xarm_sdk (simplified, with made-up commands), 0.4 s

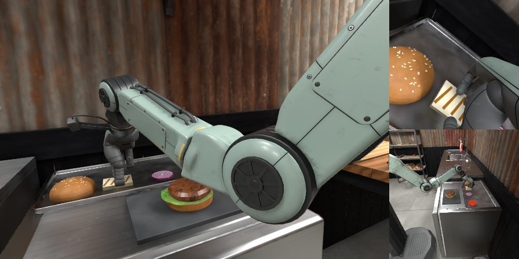R 728 194 11, -6 1 -100, 99 -11 -6, 29, tips 22 23 128, 22 88 130, 8 53 89, -14 49 80. Camera 140 284 240, 86 -49 -16, -50 -86 -4
arm.set_servo_cartesian([728.3, 194.2, 11.3, -176.5, -0.1, 83.9])
arm.set_gripper_position(212)
arm.move_thumb(21.5, 22.6, 128.4)
arm.move_index(22.1, 88.4, 129.6)
arm.move_middle(8.1, 52.5, 89.4)
arm.move_ring(-13.5, 48.7, 79.7)

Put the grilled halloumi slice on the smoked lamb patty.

arm.set_servo_cartesian([730.7, 196.3, 3.5, -183.7, 0.2, 83.6])
arm.set_gripper_position(180)
arm.move_thumb(21.6, 24.8, 128.4)
arm.move_index(22.0, 86.3, 129.6)
arm.move_middle(8.1, 52.3, 89.2)
arm.move_ring(-13.5, 48.7, 78.7)
